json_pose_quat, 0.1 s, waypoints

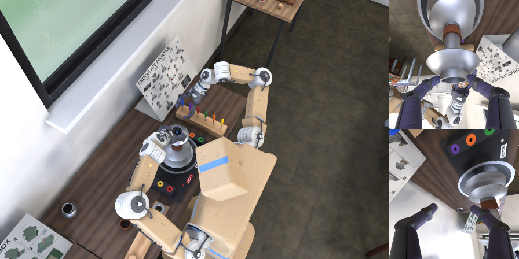R 400 -302 269, 32 56 -77, -86 50 0, 65, tips 0 -41 146, 0 40 147. L 339 -147 350, 0 -71 -70, 100 0 0, 50, tips 0 33 146, 0 -34 146. Base. Camera -33 489 1647, 20 -46 -87, -87 -48 5
{"right": {"position": [0.400, -0.302, 0.269], "rotation": [0.294, -0.469, 0.815, 0.172], "gripper": 0.065, "thumb": [0.000, -0.041, 0.146], "index": [0.000, 0.040, 0.147]}, "left": {"position": [0.339, -0.147, 0.350], "rotation": [0.274, 0.653, 0.652, -0.271], "gripper": 0.050, "thumb": [0.000, 0.033, 0.146], "index": [0.000, -0.034, 0.146]}, "base": [0.000, 0.000, 0.000]}

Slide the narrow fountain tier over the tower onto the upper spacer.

{"right": {"position": [0.400, -0.302, 0.270], "gripper": 0.066, "thumb": [0.000, -0.042, 0.146], "index": [0.000, 0.041, 0.147]}, "left": {"position": [0.339, -0.148, 0.344], "rotation": [0.273, 0.651, 0.655, -0.270], "gripper": 0.035, "thumb": [0.000, 0.026, 0.145], "index": [0.000, -0.023, 0.145]}, "base": [0.001, 0.000, 0.000]}
